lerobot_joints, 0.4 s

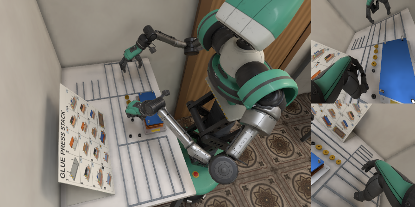R joints 2 36 13 129 38 -88 10, 432 -314 119, -1 0 -100, 100 8 -1, 73, tips 15 3 124, 24 91 126, 7 91 125, -10 40 66, -22 39 59. L joints 58 36 -64 109 55 -63 12, 468 -6 94, 1 -2 -100, -60 80 -3, 3, tips 18 -33 106, 19 -59 108, 6 -45 63, -10 -41 57, -22 -41 52. Torso joints 265. Base. Camera 585 576 948, -21 -59 -78, -97 25 6
{"right_j1.pos": 1.7, "right_j2.pos": 36.1, "right_j3.pos": 12.7, "right_j4.pos": 129.1, "right_j5.pos": 38.5, "right_j6.pos": -87.7, "right_j7.pos": 9.7, "right_grip.pos": 76, "right_thumb_x.pos": 14.6, "right_thumb_y.pos": 2.7, "right_thumb_z.pos": 124.4, "right_index_x.pos": 23.7, "right_index_y.pos": 90.7, "right_index_z.pos": 125.6, "right_middle_x.pos": 6.5, "right_middle_y.pos": 90.7, "right_middle_z.pos": 125.0, "right_ring_x.pos": -9.6, "right_ring_y.pos": 40.0, "right_ring_z.pos": 65.8, "right_little_x.pos": -21.6, "right_little_y.pos": 38.9, "right_little_z.pos": 59.1, "left_j1.pos": 57.7, "left_j2.pos": 35.9, "left_j3.pos": -63.9, "left_j4.pos": 109.2, "left_j5.pos": 54.5, "left_j6.pos": -62.6, "left_j7.pos": 11.8, "left_grip.pos": 4, "left_thumb_x.pos": 17.8, "left_thumb_y.pos": -33.2, "left_thumb_z.pos": 106.3, "left_index_x.pos": 18.7, "left_index_y.pos": -58.7, "left_index_z.pos": 108.0, "left_middle_x.pos": 6.2, "left_middle_y.pos": -44.6, "left_middle_z.pos": 62.9, "left_ring_x.pos": -10.1, "left_ring_y.pos": -41.4, "left_ring_z.pos": 56.6, "left_little_x.pos": -21.6, "left_little_y.pos": -40.9, "left_little_z.pos": 51.8, "t1.pos": 265.2, "forward.pos": 0.0, "left.pos": 0.0, "turn_left.pos": 0.0}

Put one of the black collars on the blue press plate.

{"right_j1.pos": 1.9, "right_j2.pos": 36.1, "right_j3.pos": 12.7, "right_j4.pos": 129.0, "right_j5.pos": 38.6, "right_j6.pos": -87.7, "right_j7.pos": 9.7, "right_grip.pos": 77, "right_thumb_x.pos": 14.6, "right_thumb_y.pos": 2.2, "right_thumb_z.pos": 124.4, "right_index_x.pos": 23.6, "right_index_y.pos": 91.3, "right_index_z.pos": 125.6, "right_middle_x.pos": 6.5, "right_middle_y.pos": 91.3, "right_middle_z.pos": 125.1, "right_ring_x.pos": -9.6, "right_ring_y.pos": 40.0, "right_ring_z.pos": 65.3, "right_little_x.pos": -21.4, "right_little_y.pos": 38.9, "right_little_z.pos": 59.2, "left_j1.pos": 54.2, "left_j2.pos": 44.2, "left_j3.pos": -63.7, "left_j4.pos": 121.1, "left_j5.pos": 53.0, "left_j6.pos": -62.8, "left_j7.pos": 16.2, "left_grip.pos": 0, "left_thumb_x.pos": 18.8, "left_thumb_y.pos": -39.0, "left_thumb_z.pos": 103.3, "left_index_x.pos": 19.8, "left_index_y.pos": -52.2, "left_index_z.pos": 105.0, "left_middle_x.pos": 6.2, "left_middle_y.pos": -44.6, "left_middle_z.pos": 62.8, "left_ring_x.pos": -10.0, "left_ring_y.pos": -42.9, "left_ring_z.pos": 55.9, "left_little_x.pos": -21.1, "left_little_y.pos": -40.7, "left_little_z.pos": 51.9, "t1.pos": 264.7, "forward.pos": 0.1, "left.pos": 0.0, "turn_left.pos": 0.0}
